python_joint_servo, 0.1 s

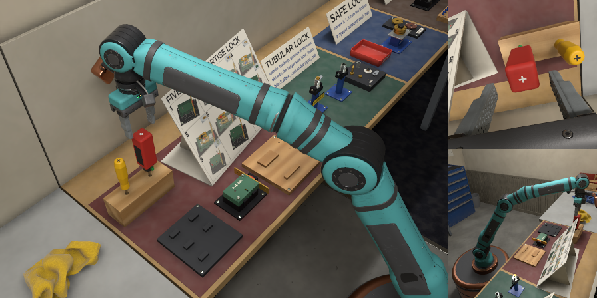R joints -17 26 50 0 104 20, 851 249 256, -1 1 -100, 5 100 0, 64. Base. Camera 143 780 1014, 45 -55 -70, -79 -62 -3
arm.servo_j([-0.304, 0.456, 0.878, 0.007, 1.807, 0.355])
arm.gripper.move(0.064)
base.move(0.000, 0.000, 0.000)

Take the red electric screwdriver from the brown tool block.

arm.servo_j([-0.305, 0.456, 0.878, 0.007, 1.806, 0.354])
